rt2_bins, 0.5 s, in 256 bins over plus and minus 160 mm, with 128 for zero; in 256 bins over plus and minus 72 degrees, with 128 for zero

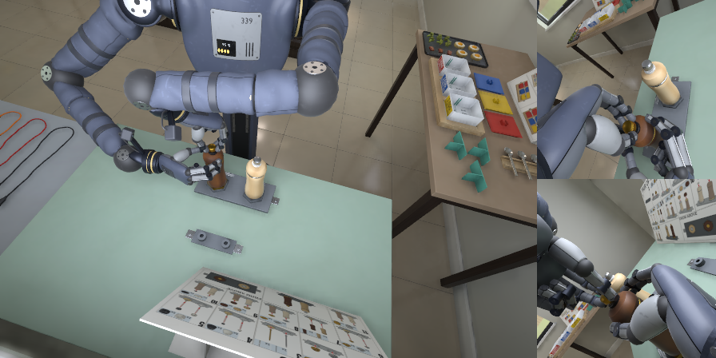R 348 -56 150, -50 87 0, 87 50 1, 47, tips 15 14 124, 24 75 125, 7 75 125, -10 43 56, -22 41 51. L 345 -55 187, 0 0 -100, 43 -90 0, 12, tips 14 -33 124, 24 -60 125, 6 -60 124, -10 -43 56, -22 -42 51. Base. Camera 788 42 711, -55 8 -83, 1 100 9

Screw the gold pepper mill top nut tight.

0 128 128 128 128 128 128 171 128 128 128 128 128 128 128 128 128 128 128 128 128 128 128 128 128 128 128 128 129 198 128 142 131 129 120 129 128 121 129 128 128 128 128 128 128 128 128 128
